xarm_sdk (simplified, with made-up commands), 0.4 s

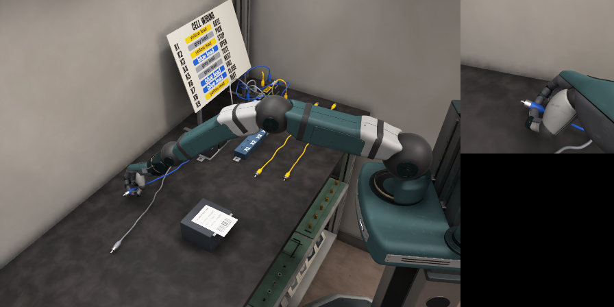R 842 -109 39, 32 35 -88, 74 -67 0, 2, tips 19 33 107, 19 55 109, 6 43 65. Base. Camera 403 854 1027, 9 -77 -63, -99 -11 0
arm.set_servo_cartesian([841.6, -108.6, 39.2, 179.9, -28.2, 47.6])
arm.set_gripper_position(14)
arm.move_thumb(18.6, 32.6, 107.1)
arm.move_index(18.6, 54.8, 108.8)
arm.move_middle(6.3, 43.4, 65.0)
base.move(0.0, 0.0, 0.0)

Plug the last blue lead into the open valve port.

arm.set_servo_cartesian([833.3, -116.1, 112.7, 179.0, -27.2, 49.0])
arm.set_gripper_position(0)
arm.move_thumb(18.4, 38.2, 102.9)
arm.move_index(21.1, 43.9, 102.4)
arm.move_middle(6.3, 44.4, 63.5)
